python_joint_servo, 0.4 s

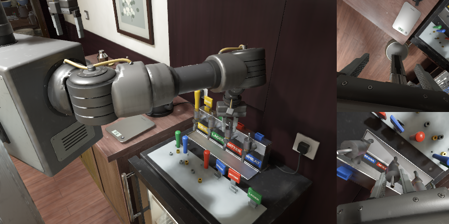R joints 89 41 -109 72 -71 5 96, 587 -406 171, 0 0 -100, -44 90 0, 32. L joints 170 15 -144 121 -33 55 -172, 384 186 560, 0 0 -100, 0 -100 0, 110. Torso joints 936. Base. Camera -229 -616 766, 72 45 -53, 50 -86 -4
right.servo_j([1.556, 0.712, -1.896, 1.258, -1.246, 0.088, 1.677])
right.gripper.move(0.032)
left.servo_j([2.960, 0.263, -2.508, 2.117, -0.570, 0.952, -3.011])
left.gripper.move(0.110)
torso.move(0.936)
base.move(0.000, 0.000, 0.000)

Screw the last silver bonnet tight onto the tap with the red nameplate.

right.servo_j([1.529, 0.726, -1.818, 1.245, -1.293, 0.064, 2.531])
right.gripper.move(0.028)
left.servo_j([2.967, 0.262, -2.506, 2.113, -0.571, 0.963, -3.012])
torso.move(0.933)
